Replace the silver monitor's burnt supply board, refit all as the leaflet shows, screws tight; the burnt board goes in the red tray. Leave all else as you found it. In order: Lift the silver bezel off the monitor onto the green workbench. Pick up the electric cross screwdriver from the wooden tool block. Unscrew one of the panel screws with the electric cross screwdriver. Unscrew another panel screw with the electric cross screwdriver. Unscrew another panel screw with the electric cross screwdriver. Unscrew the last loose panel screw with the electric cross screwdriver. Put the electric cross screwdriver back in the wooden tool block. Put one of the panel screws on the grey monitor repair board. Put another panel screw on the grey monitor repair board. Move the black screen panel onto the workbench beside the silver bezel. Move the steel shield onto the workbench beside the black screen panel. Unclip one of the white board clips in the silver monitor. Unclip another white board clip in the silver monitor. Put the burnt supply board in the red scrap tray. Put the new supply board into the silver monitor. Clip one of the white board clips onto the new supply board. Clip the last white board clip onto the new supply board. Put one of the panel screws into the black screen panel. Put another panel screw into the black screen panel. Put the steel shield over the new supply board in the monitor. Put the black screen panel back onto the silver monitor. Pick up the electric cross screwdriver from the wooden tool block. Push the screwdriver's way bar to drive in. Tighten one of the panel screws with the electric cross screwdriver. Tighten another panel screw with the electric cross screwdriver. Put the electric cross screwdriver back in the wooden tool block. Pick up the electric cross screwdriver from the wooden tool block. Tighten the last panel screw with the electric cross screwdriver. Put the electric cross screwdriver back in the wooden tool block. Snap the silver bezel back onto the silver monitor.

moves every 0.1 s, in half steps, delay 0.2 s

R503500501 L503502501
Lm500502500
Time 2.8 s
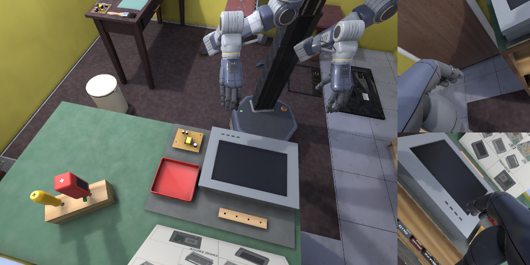C560 R532637370500600500509500400096t515488623i521606624m504606625r487607622l472604602e519640451 L625647376500600500492500600096t515512623i521394624m504394625r487393622l472396602e631651457

Li498500500m500519499r500511501l500502501
R501500504 L501500504i496500500m500544485r500542494l502524507
Li495500500m501554462r502563467l506554496
Lm502539457r503549448l507560468
Li498500500m502516471r502521458l505536455
Ll501510466
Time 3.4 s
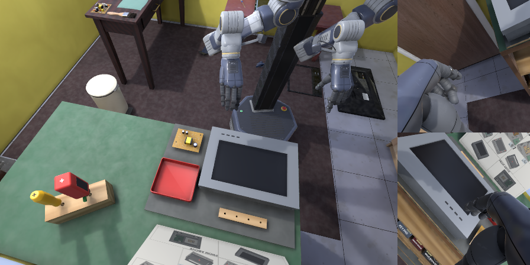C560 R532637370500600500509500400096t515488623i521606624m504606625r487607622l472604602e519640451 L624647376500600500491500600075t515512623i517395624m505448598r489451601l476440605e631651457

Lm500501494
Lm500500495r500500498l500498495
Rm500498500 Lr500500498l500499497
Ri498500500m500481499r500489501l500498501 Lr500500498l501500498
Ri496500500m500456485r500458494l502476507 Lr500500498
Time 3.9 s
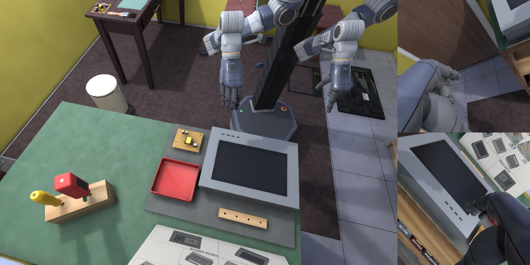C560 R532637370500600500509500400096t515488623i521606624m504606625r487607622l472604602e519640451 L625647376500600500491500600072t515512623i515394624m506456575r490461569l478461561e631651457

Ri495500500m502446462r502437467l506446496
Rm502461457r503451448l507440468 Lr500499499
Ri498500500m502484471l505464455 Lr500499499
Rl501490466
Rm500499494l500501485
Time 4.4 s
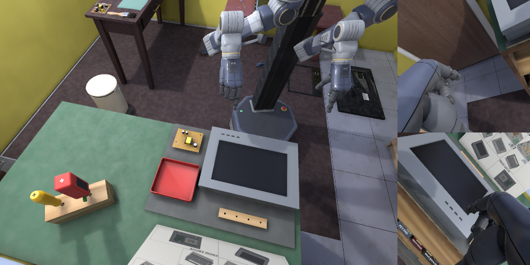C560 R532637370500600500509500400072t515488623i516604624m506545584r490540579l478540585e519640451 L625647376500600500491500600072t515512623i515394624m506456574r490460567l479461560e631651457

Rm500500495r500500498
R503496501r500501496l500501497 L503496501
R503484501r500501496e499480498 L503484501e499480498
R501466502r500500498e500464500 L501468502e500462500
R501454504r500500499e499452498 L501454504e497452499
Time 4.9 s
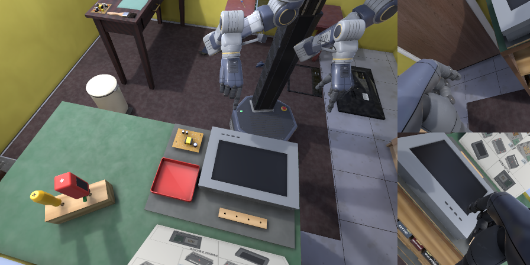C560 R532637370500600500509500400072t515488623i515606624m506544574r490540568l478539560e519640450 L625646376500600500491500600072t515512623i515394624m506456574r490460567l479461560e631650456

R503448503e496450495 L503448503e494448496
R503450501e496450495 L503450501e494450496
R501458502e497454499 L501458502e497456497
R501464504e500460500 L501464502e499460498
R503470503e503464501 L503470501e503464501
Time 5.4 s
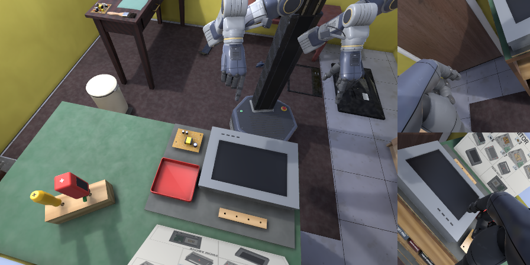C560 R532623370500600500509500400072t515488623i515606624m506544574r490540566l478539559e519628450 L624633376500600500491500600072t515512623i515394624m506456574r490460567l479461560e630638456

R503482503e503476503 L503484503e504474505
hold
hold
hold
hold
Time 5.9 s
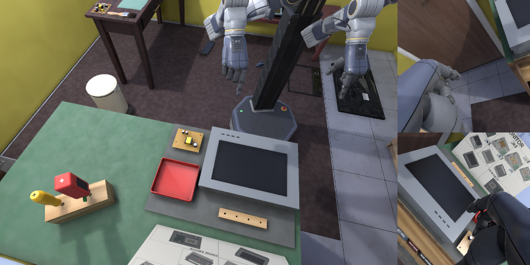C560 R532618370500600500509500400072t515488623i515606624m506544574r490540566l478539559e519621451 L625628376500600500492500600072t515512623i515394624m506456574r490460567l479461560e631631457

hold
B502498499
B506492496
B511484492
B516476487
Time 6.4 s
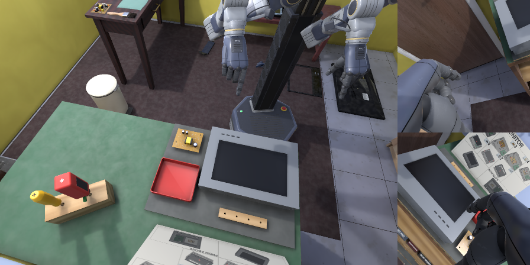C560 R532618370500600500508500400072t515488623i515606624m506544574r490540566l478539559e519621450 L624627376500600500492500600072t515512623i515394624m506456574r490460567l479461560e631631456

B521468483
B525462481
B529456478
B532451475
B535448473
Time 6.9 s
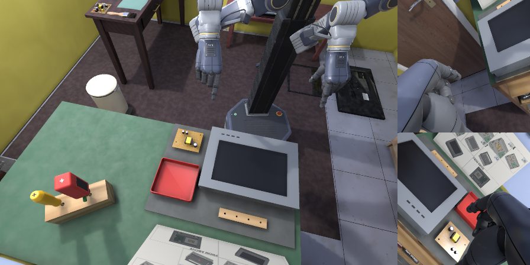C560 R509618364500600500503500400072t515488623i515606624m506544574r490540566l478539559e504621446 L602628365500600500498500600072t515512623i515394624m506456574r490460567l479461560e615631446

B536446472
B537444471
B537443471
B536445472
B534447473
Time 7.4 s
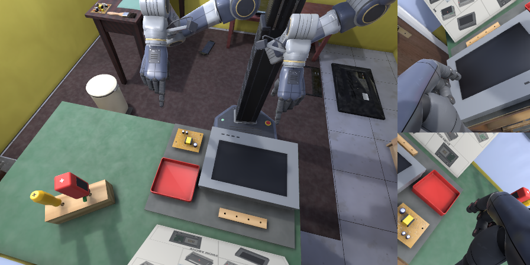C560 R469618357500600500492500400072t515488623i515606624m506544574r490540566l478539559e473621439 L561628347500600500508500600072t515512623i515394624m506456574r490460567l479461560e584631427

B533451474
R505498502 B530455477
B526461480
B522467483
B518474486
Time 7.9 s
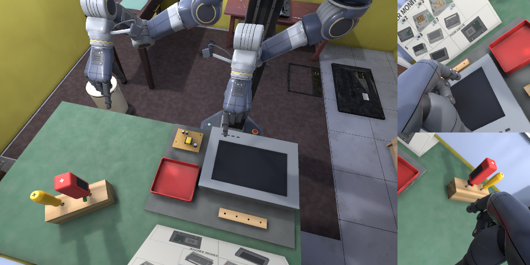C560 R430618354500600500482500402072t515488623i515606624m506544574r490540566l478539559e442621436 L521628336500600500518500598072t515512623i515394624m506456574r490460567l479461560e551631413

B513481490
B507490495
hold
hold
hold
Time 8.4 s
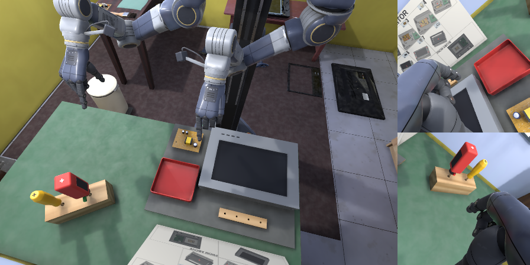C560 R415618354500600500478500402072t515488623i515606624m506544574r490540566l478539559e428621435 L505628332501600500522500598072t515512623i515394624m506456574r490460567l479461560e536631407

hold
hold
Le501502491
Le509516471
Le516524456
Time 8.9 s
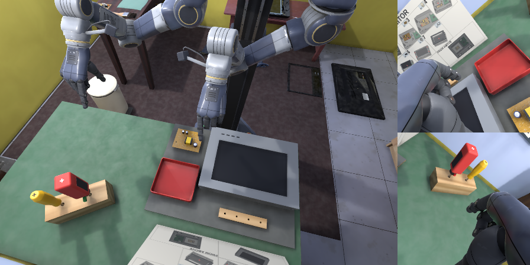C560 R416618354500600500478500402072t515488623i515606624m506544574r490540566l478539559e428621435 L506628332500600500522500598072t515512623i515394624m506456574r490460567l479461560e536631407

R505498502 Le518524449
Le518520449
Le518518449
Le518514451
Le518510455
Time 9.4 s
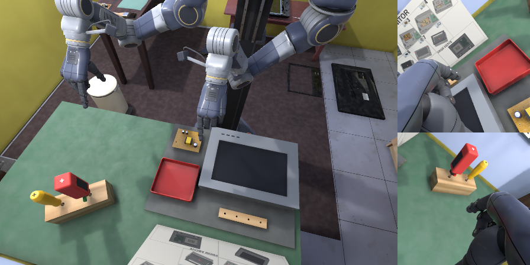C560 R416618354500600500478500402072t515488623i515606624m506544574r490540566l478539559e428621435 L506628332500600500522500598072t515512623i515394624m506456574r490460566l479461560e541637396

hold
hold
hold
R531506493499500498500 L532508495502500506500e507508508
R562514482499500496500 L567516485502500512500e520522510
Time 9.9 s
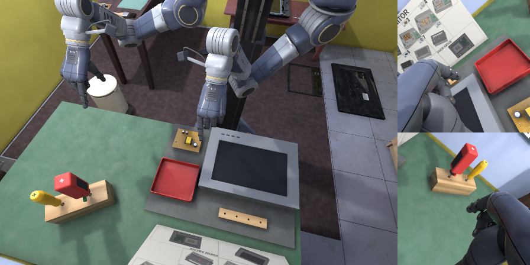C560 R416618354500600500478500402072t515488623i515606624m506544574r490540566l478539559e428620435 L506628332500600500522500598072t515512623i515394624m506456574r490460566l479461560e545640388

R585518476498500494500 L591524476504500516500e535532502
R596518472499500492500 L602528472504500518500e542532493
R600520471499500492500 L604528471505500519500e543530491
R600522471497500492500 L604528471505500519500e543526489
R598522471497500492500 L605528473505500519500e540522486
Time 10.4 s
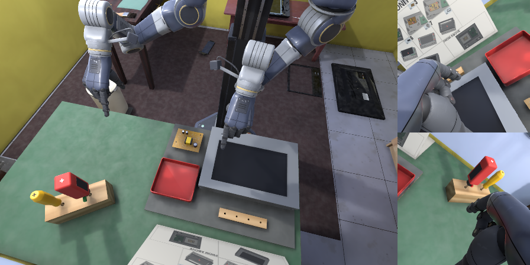C560 R435622348505600499478500402072t515488623i515606624m506544574r490540566l478539559e429624431 L526633327487599503522500598072t515512623i515394624m506456574r490460566l479461560e552647389

R598522471497500492500 L605528473504500518500e534518483
R598522471497500492500 L605530473504500518500e532514478
R598520471500500494500 L605530473505500519500e534512471
R598520471500500494500 L605530473505500519500
R600522471497500492500 L604530471505500519500
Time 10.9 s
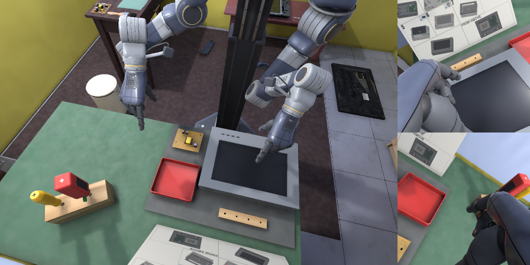C560 R463628340512599497478500402072t515488623i515606624m506544574r490540566l478539559e431629420 L554640319469595507522500598072t515512623i515394624m506456574r490460566l479461560e564653385

R600524471497500492500 L604530471503500520500
R598522471497500492500e521502433 L603528474502500518500e533492444
R592520473497500492500e523498434 L597528474504500518500e562502454
R587518475497500492500e528500437 L591526476504500518500e584510468
R591520476497500492500e535502437 L582524481503500514500e577508479
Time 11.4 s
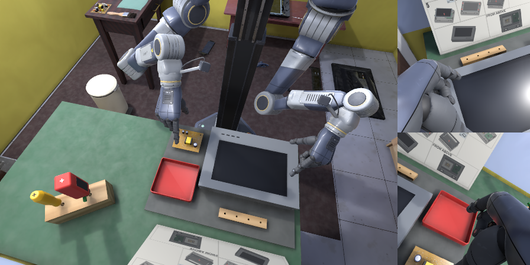C560 R490633331519598496478500402072t515488623i515606624m506544574r490540566l478539559e436630402 L582647311452587511523500597072t515512623i515394624m506456574r490460566l479461560e572653374

R595522474497500492500e542502434 L569520486502498512500e560502483
R596522472497500492500e548500434 L542514491e536498489
R595522470497500492500e552500437 L516506496501500502500
R594522473497500492500e556500442 L503502501500500500500
R594524473497500492500e558498447 L499500503
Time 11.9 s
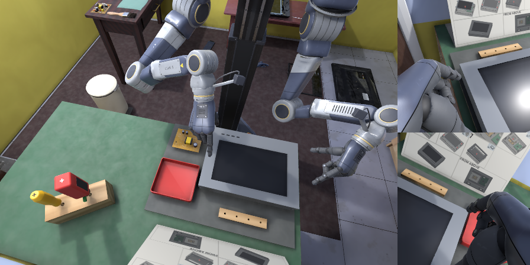C560 R516639323525597494478500402072t515488623i515606624m506544574r490540566l478539559e447631384 L599652307443581513523500597072t515512623i515394624m506456574r490460566l479461560e590655368

R596522472497500492500e561496451
R596522472497502492500e562496454
R596522472497502492500e564496458
R594520473497500491500e566494464
R580518475497500492500e556494472
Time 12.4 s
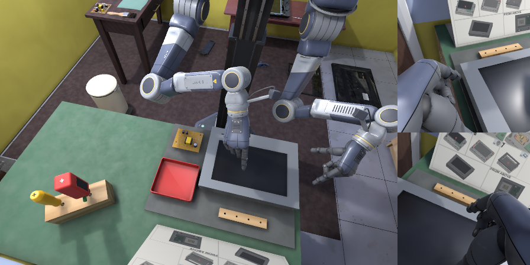C560 R543645315532595493477500403072t515488623i515606624m506544574r490540566l478539559e463631370 L599652307443581513523500597072t515512623i515394624m506456574r490460566l479461560e590654368

R562514482498500494500e546494479
R536508489e526496489
hold
hold
hold
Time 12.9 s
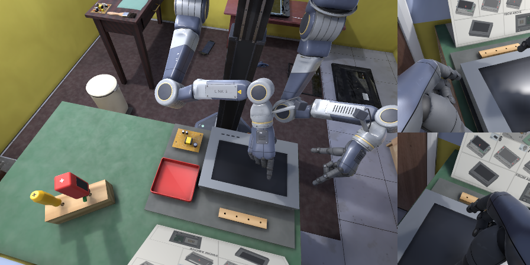C560 R561648310536593492478500403072t515488623i515606624m506544574r490540566l478539559e477629363 L599652307443581513523500597072t515512623i515394624m506456574r490460566l479461560e590655368

hold
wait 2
R499502504 L497502503
hold
hold
R500522500 L495524504
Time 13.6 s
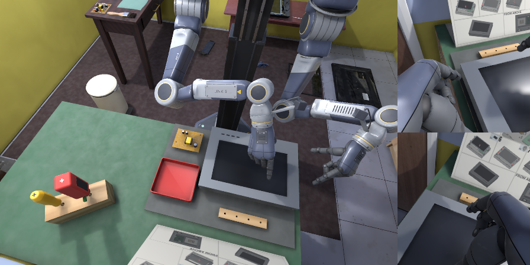C560 R561648310536593492477500403072t515488623i515606624m506544574r490540566l478539559e477629363 L599652307443581514523500597072t515512623i515394624m506456574r490460566l479461560e590655368

R501544497499500498500 L492552503
R501558497 L488572502
R501560497e495518517 L486578503498498501500
R502548499 L482564504
R500534500 L481542507
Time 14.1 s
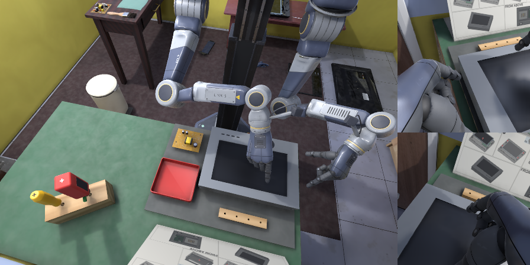C560 R561656309537593492478500403072t515488623i515606624m506544574r490540566l478539559e477633366 L597662307443581514523500597072t515512623i515394624m506456574r490460566l479461560e589657375

R499528503 L476522509500500500500
R499522503 L473508508
R499516503 L482500504
hold
Lt504500500
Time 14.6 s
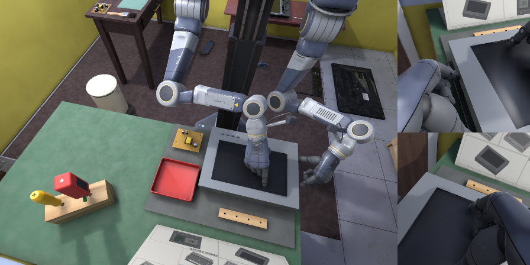C560 R561664309537592491478500403073t516487623i516606624m506544574r490540566l478539559e477636368 L592672308443581513522500598072t513513623i514394624m506456574r490460566l479461560e589660386

Rt499502501 Li503500501
Ri499500500 Lt505499501i504500501
R499516504t498503501 L491498503t506499501
L488494502
L488490502t507499501i505500501
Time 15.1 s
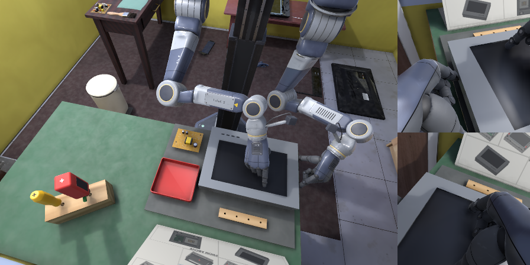C560 R561665308537592491478499403073t516486623i516605624m506544574r490540566l478539559e477636369 L592672308443581513521500598073t512513622i513394623m506456574r490460566l479461560e589660386

Rt498504501 L488486502500502500500t508499501
R499518504501498502500 L488484502t509499501
L488486502t510499501i506501501
L488490502t511499501
Rt497505502 Lt512499501i507500501
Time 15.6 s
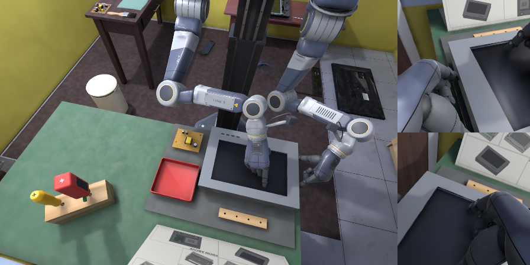C560 R561664308537592491478500402074t516486622i515606624m506544574r490540566l478539559e476636369 L592670308443581513521499598072t511512623i513394623m506456574r490460566l479461560e589660385

Rt497506502 Lt512499501
Lt513499501i508500501
R498516505 L490494501t513499501
R498508505t497506502 L498496501t514499501
R498498505 L506498498
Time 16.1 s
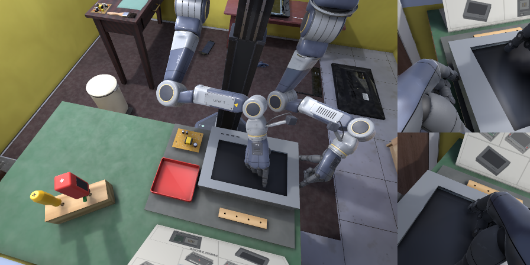C560 R561665308537592491479500402073t516486623i515606624m506544574r490540566l478539559e476636369 L592670308443581513521499598072t512512623i514394624m506456574r490460566l479461560e589660385

R493474505t496506501 L516496496498502501500
R482452509501500502500t497504501e490478484 L519492495499500496500t508499500i504500500
R451462518502500506500t500498500e466486500 L514490497499500490500i498500500
R420484525501500508500t502496499e445502524 L502488499496500482500t494501500i495499499
R405496530501500510500t502495499e436510540 L496486499494500479500t490501500i494498499
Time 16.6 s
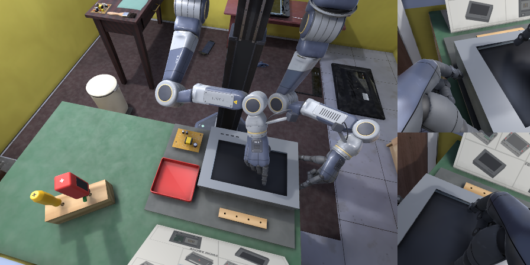C560 R559659309536593492478500402067t512493624i515606624m506544574r490540566l478539559e475634367 L595669307444582513522500598070t525511623i521395625m506456574r490460566l479461560e589659381

R401498531501500510500e435508545 L494484500494500479500t491501500
R403500531503500509500e437506548 L494484500494500479500
R404502528503500509500e440504553 L493486498494500479500
R404502528504500511500e444500556 L495486498494500479500
R405500530504500511500e444498558 L496486499494500479500
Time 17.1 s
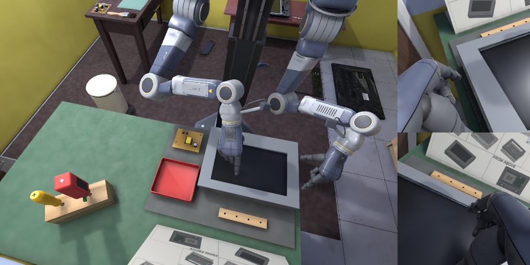C560 R534657316528596493478500402072t515488623i515606624m506544574r490540566l478539559e459636378 L595665306460591509522500598071t516512623i515395624m506456574r490460566l479461560e589659381

R405500530501500510500e448496561 L496488499495500481500
R410504528501500510500e453496564 L496490499496500482500
R435518521503500508500 L496490499497500486500
R464530511 L497494499499500490500
R487524505501500502500 L500500500498500494500
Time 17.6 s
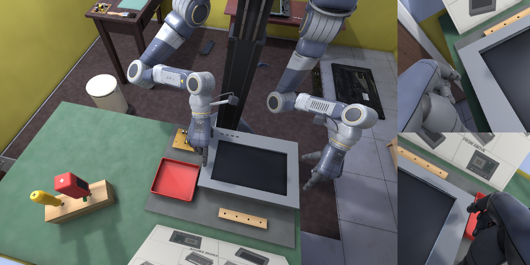C560 R508657324519598495478499402072t515488623i515606624m506544574r490540566l478539559e444636396 L595662305478597505522500598071t515512623i515395624m506456574r490460566l479461560e588659382

R496510501
hold
hold
hold
hold
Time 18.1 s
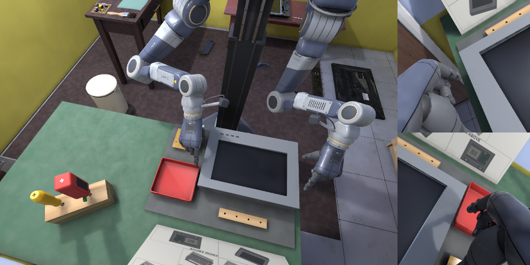C560 R503661325517598496478500402072t515488623i515606624m506544574r490540566l478539559e443638402 L595661304483599504522500598071t515512623i515395624m506456574r490460566l479461560e588659382

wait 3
R504516501 L497514503501500497500
R508532499499500498500 L491526505501500496500
R513528500 L487520505
R516518498499500498500 L483510506
R520510497 L482504504
R520504497 L485502505
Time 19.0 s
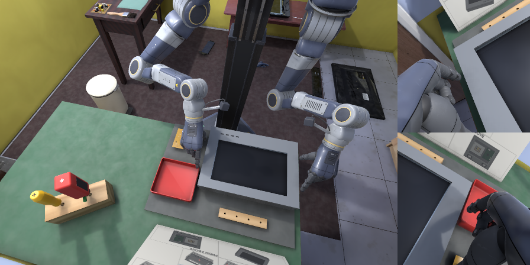C560 R504665325518598496478500402072t515488623i515606624m506544574r490540566l478539559e444640403 L593664305485599504522499598071t515512623i515395624m506456574r490460566l479461560e589660386

Rt502500500i501500500 L489502504
Rt505501500
Rt507501501i504501500 Lt505500500i503499500
Ri505501500 Lt506500500i504499500
Rt508501501 Lt507500500
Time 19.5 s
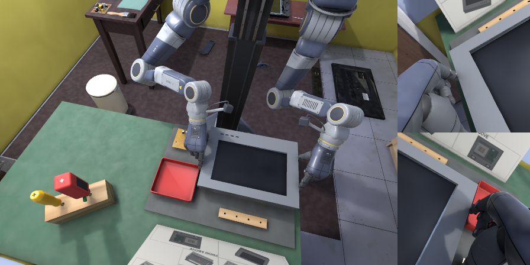C560 R507666324518598496478500403072t510487622i512605624m506544574r490540566l478539559e446640401 L590665306486599504521499598072t511512623i513395624m506456574r490460566l479461560e589660387

Rt509502501i505502500 Li505499500
R510498503t509502501 L494500502t508499501i505498500
R510482503t509502501i505503499e496488482 L492484503t509499501
R505466502t510502501e492482477 L487466505i505498500
R476466511i505502500e481484507 L457466511t510500500
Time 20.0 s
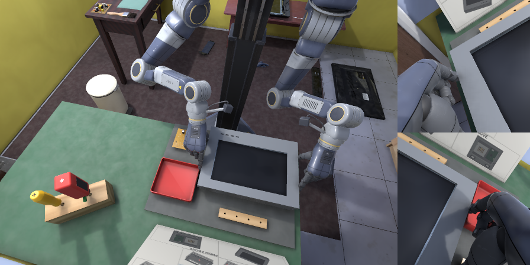C560 R507666324518598496477500403072t512487622i514605624m506544574r490540566l478539559e446641401 L591664305486599504521499598072t512513622i514396624m506456574r490460566l479461560e589660387

R439476520t511502501e469486545 L422478520t510500500i505499500
R416486526t511502501i505502500e464486570 L398490528t510500500i505499500
R408494529e467484580 L389496529t511500500
R408498529t512501500e475482583 L387500530t512498500i505499500
R410500526t512501500i504500500 L389502529t513497500
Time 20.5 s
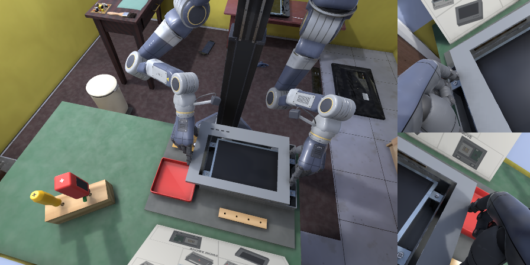C560 R493659326518598496477500403072t513488623i515607623m506544574r490540566l478539559e439637409 L578658308486599504521499598071t513512622i515394624m506456574r490460566l479461560e587660387

R411500525500498500500t512501500 L389502527t511497500
R411500525t514501500i504499501 L387502528501502504500t506497501
R411498524t512501500 L387502530t504497501
R411498524t509502500e493474551 L387502530t507497501
R411498525t507503501e493472545 L387502530t507497501
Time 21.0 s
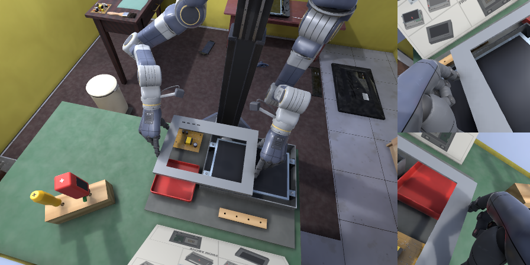C560 R465659333517598496478500402072t515488623i516606623m506544574r490540566l478539559e434632432 L550658314486599504521499598071t514511622i516395624m506456574r490460566l479461560e586661390

R411500525t504504501e496478537 L387500530t506498500
R411500525t505503501e497482529 L388500532
R411498524t503503500e495480521 L390500531499504504500
R411498524t505502500e495482515 L389500529
R411500524t504502500i504498501e494484508 L389500529
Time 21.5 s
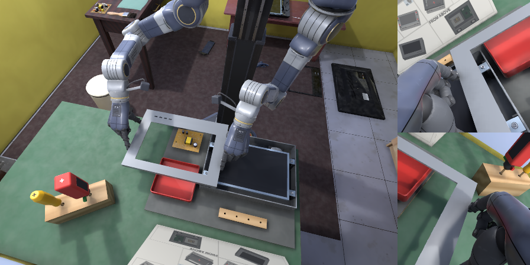C560 R437659340518598496478500403071t513489623i515607623m506544574r490540566l478539559e433626444 L522658321485599504521499598070t512511622i515394624m506456574r490460566l479461560e578658387

R411500524500498500500e490484501 L390500531
R411498524t506502501e488484496 L390500531
R411498524i504497502e488484490 L392498530
R411498524e486482484 L392498530
R411498524e481480477 L392498530
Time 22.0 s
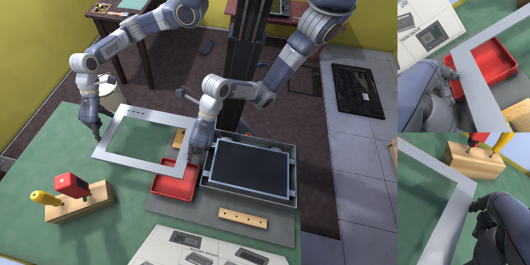C560 R409659346517598497477501403071t512490622i515607623m506544574r490540566l478539559e431621446 L494659327485599504521499598070t513511622i515394624m506456574r490460566l479461560e564653384

R412502521e481480471 L394500530
R428522517499496503500t504503500i505498501e487490469 L410522526499502504500
R449548512t501504501e493502469 L431546521
R479560506500498500500t504503501 L460556514i505499500
R502558499t506502501 L484554508
